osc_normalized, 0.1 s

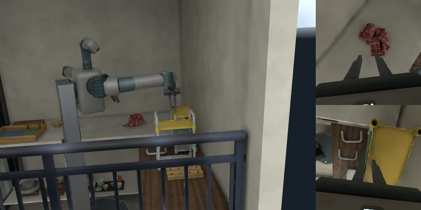R 681 -49 335, 5 -1 -100, 94 -34 5, 22. L 379 534 314, 40 17 -90, 40 -92 0, 46. Base. Camera -283 -1939 972, 39 88 -27, 91 -41 -5

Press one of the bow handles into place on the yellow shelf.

[-0.041, -0.112, 0.044, 0.000, 0.000, 0.000, 0.65, 0.067, -0.117, -0.075, 0.009, 0.012, -0.042, 0.28, 0.000, 0.000, 0.000]
